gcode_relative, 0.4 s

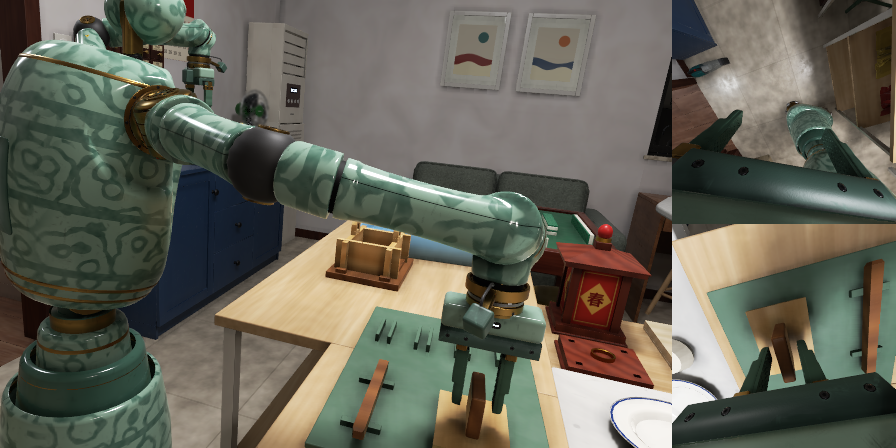R 264 -782 59, 0 0 -100, -56 83 0, 36. L 410 347 330, 0 0 -100, 0 -100 0, 110. Base. Camera -219 -1045 392, 64 73 -25, 76 -64 9

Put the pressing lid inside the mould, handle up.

T1 G91 G1 X-0.5 Y-0.2 Z0.3 A0.0 B0.0 C0.0 S0.2
